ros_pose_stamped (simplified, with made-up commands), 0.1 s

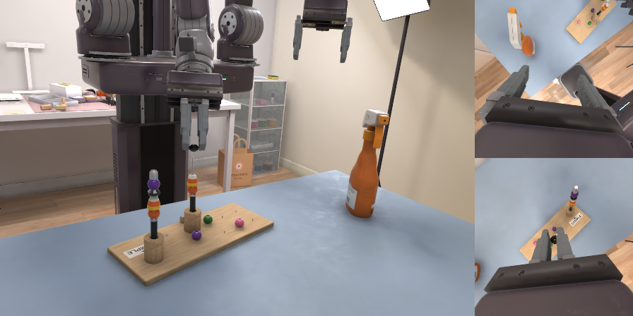R 448 -153 172, 55 -27 -79, -42 -91 2, 16. L 372 199 324, 28 -29 -92, -72 -69 0, 94. Base. Camera 971 -428 330, -78 55 -30, 56 83 6
right_pose: {position: {x: 0.4481, y: -0.1534, z: 0.1721}, orientation: {x: 0.925, y: -0.201, z: 0.313, w: 0.076}}
right_gripper: {position: 0.0164}
left_pose: {position: {x: 0.3719, y: 0.1989, z: 0.3240}, orientation: {x: 0.901, y: -0.383, z: 0.190, w: 0.079}}
left_gripper: {position: 0.0940}
base: {forward: 0.0000, left: 0.0000, turn_left: 0.000}

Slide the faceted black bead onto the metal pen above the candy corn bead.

right_pose: {position: {x: 0.4552, y: -0.1592, z: 0.1687}, orientation: {x: 0.925, y: -0.201, z: 0.313, w: 0.076}}
right_gripper: {position: 0.0125}
left_pose: {position: {x: 0.3721, y: 0.1985, z: 0.3240}, orientation: {x: 0.901, y: -0.383, z: 0.190, w: 0.078}}
